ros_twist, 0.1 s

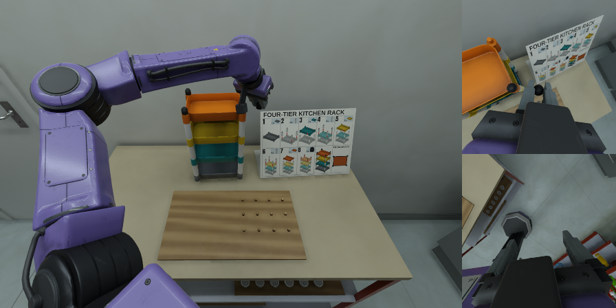R 372 -454 475, 0 0 -100, 0 -100 0, 94. L 632 333 405, 58 5 -81, 9 -100 1, 20. Base. Head 38 44. Camera 115 51 734, 57 44 -69, 61 -79 0

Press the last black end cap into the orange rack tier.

right_twist: {linear: {x: 0.000, y: 0.000, z: 0.000}, angular: {x: 0.00, y: 0.00, z: 0.00}}
right_gripper: {position: 0.094}
left_twist: {linear: {x: 0.126, y: 0.196, z: 0.084}, angular: {x: 0.00, y: 0.00, z: 0.00}}
left_gripper: {position: 0.000}
cmd_vel: {linear: {x: 0.000, y: 0.000}, angular: {z: 0.00}}
head: {pan: 0.00, tilt: 0.00}
